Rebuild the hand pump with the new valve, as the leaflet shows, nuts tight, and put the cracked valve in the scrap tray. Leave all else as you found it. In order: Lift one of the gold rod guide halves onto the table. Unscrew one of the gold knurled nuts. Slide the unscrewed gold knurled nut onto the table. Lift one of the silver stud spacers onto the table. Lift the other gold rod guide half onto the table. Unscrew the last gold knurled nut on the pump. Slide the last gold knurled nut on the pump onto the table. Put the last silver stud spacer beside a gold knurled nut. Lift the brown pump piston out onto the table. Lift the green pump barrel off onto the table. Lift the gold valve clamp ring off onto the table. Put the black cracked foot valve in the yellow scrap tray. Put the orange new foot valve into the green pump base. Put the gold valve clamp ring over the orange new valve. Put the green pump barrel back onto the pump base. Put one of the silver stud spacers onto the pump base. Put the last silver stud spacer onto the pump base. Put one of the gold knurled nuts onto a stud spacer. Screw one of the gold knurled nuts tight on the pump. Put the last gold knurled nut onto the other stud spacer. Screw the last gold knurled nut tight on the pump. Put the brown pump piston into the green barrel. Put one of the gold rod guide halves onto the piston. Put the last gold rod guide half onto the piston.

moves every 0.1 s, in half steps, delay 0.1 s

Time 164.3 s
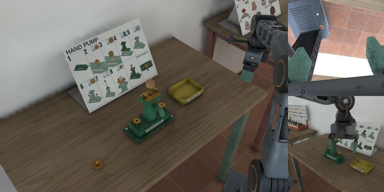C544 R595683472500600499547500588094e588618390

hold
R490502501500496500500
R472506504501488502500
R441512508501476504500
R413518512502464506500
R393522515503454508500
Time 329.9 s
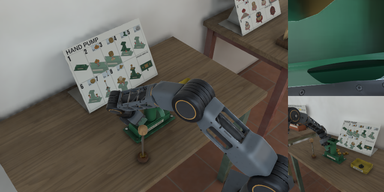C544 R489737460542584535565500424034e529654401

R488500483
hold
hold
hold
R503500497
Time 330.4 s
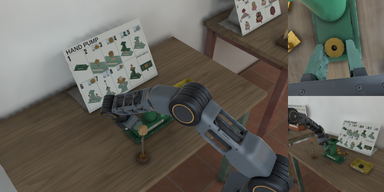C544 R487737458541584536565500424033e528654400

R509500497
R528500513
R543500531
R533500533
R506500517
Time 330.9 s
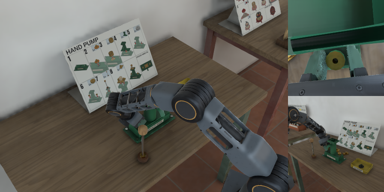C544 R493737462541584535565500424033e531652402

R473500490
R458500470
R472500468
R497500480
R528500507
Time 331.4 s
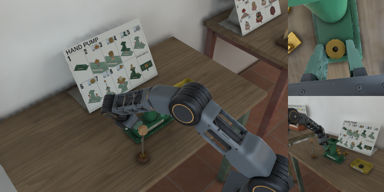C544 R488737458541584536565500424034e529653400

R542498530
R532500531
R505500520
R474500492
R458500470
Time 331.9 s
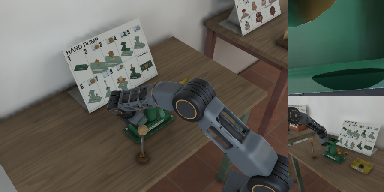C544 R491737462542584535565500424034e530653402

R472500468
R497500480
R528500507
R542498530
R532498531
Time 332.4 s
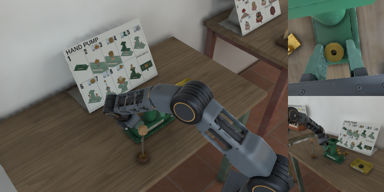C544 R491737460541584536565501424034e531652401

R507500519
R474500492
R458500470
R470500468
R497500480
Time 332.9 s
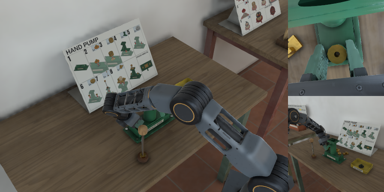C544 R487737458541584536565500424033e529654401

R530500506
R542500530
R532500531
R507500519
R474500492
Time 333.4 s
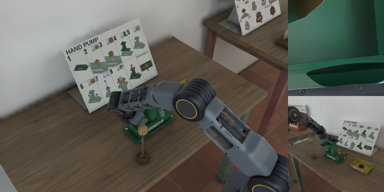C544 R492737463541584535565500424034e531652403

R458500472500498500500
R472500474500484500500
R499500492500470500500
R510500503500462500500
R508500504500464500500
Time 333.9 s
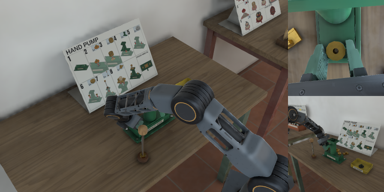C544 R489738459535584542577500437033e531650399

R503500501500478500500
hold
R501500502500498500500
hold
R500500500
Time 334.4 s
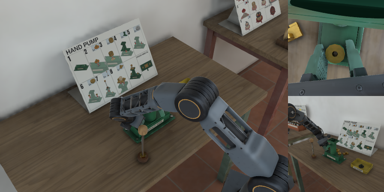C544 R489738459530584546584500445033e532647399

R500500500500500500467
hold
R500500500
hold
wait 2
R502500499500504500500
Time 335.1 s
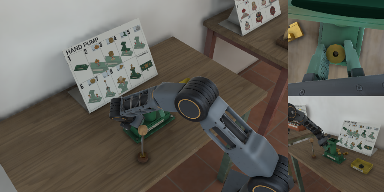C544 R489738460530584546584500445029e532647399

R502500499500518500500
R502500499500534500500
R502500499500542500500
R502500499500542500500
R502500499500542500500
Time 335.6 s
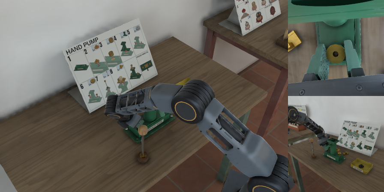C544 R489738459541584536566500425029e529653401

R502500499500542500500
R502500499500542500500
R502502499501540502500
R502502499501528502500
hold
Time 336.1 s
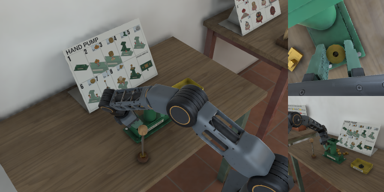C544 R489738459550584521539500408029e527660404

hold
R502500499500500500525
hold
R502498499
hold
R502496499
R498494501
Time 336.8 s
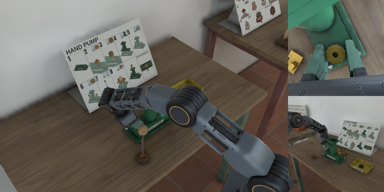C544 R490737459550584521538500408042e527660404

R489486498
R480474492
R478456487497496510500
R479440482491492522500
R487420475479484542500
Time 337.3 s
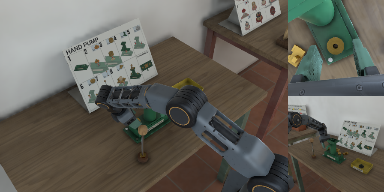C544 R486730457546587520540501408054e529654402

R492404467469478558500
R499390460464474566500
R502394451461474563500
R509412429461476556500
R518438409465480546500
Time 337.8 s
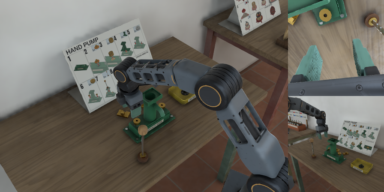C544 R485705446495600497558500419054e551629394

R526470395475486532500
R528496399484494516500
R523512420
R515512446496498501500
R508510474
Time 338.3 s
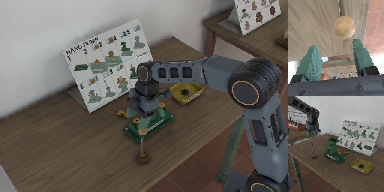C544 R490701423476595481565501424054e562620383

R504504492
hold
hold
R503510501
R506520504
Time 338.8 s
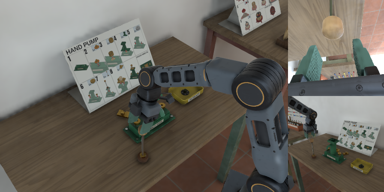C544 R491702421476595480565500424054e562620383

R508526506
R508526506
R508528506
R509530507
R508528506
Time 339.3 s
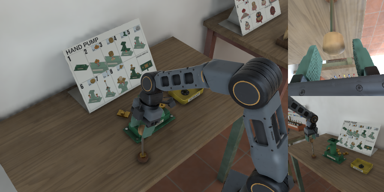C544 R493710423476595480565500424054e561621385

R506522504
R503514503
hold
hold
hold
R500498500502500499460
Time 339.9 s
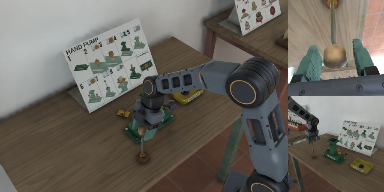C544 R494713423476595480565500424054e560621386

R500500500502500499460
R500500500500500500460
hold
R500500500500500500460
R502500499500500500461
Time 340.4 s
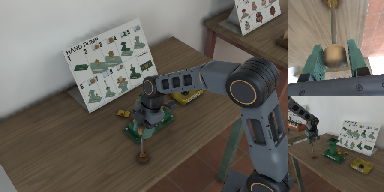C544 R494713423476595480565500424034e560621386

hold
R500500500
R500492500
R499476503
R500452513
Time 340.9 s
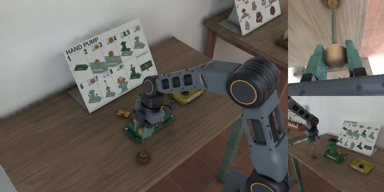C544 R494711424476595480565500424033e561621385

R504430522
R504414530
R504408537
R504410537
R504412537
